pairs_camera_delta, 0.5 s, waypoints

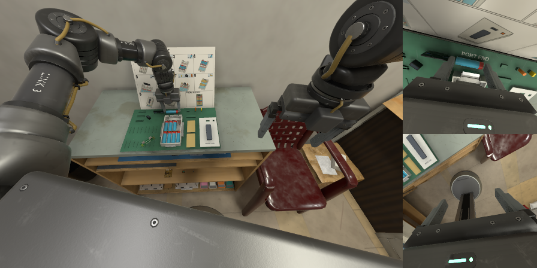R 203 6 314, 0 58 81, 98 17 -12, 110. L -160 -133 727, 0 58 82, 100 -4 2, 68. Base. Camera 1431, 0 -58 -81

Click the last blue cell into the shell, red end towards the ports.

R: position x=+0 y=+0 z=+0 | L: position x=+0 y=-1 z=-1 grip=-13 | base forward=+0 left=+0 turn_left=+0.0
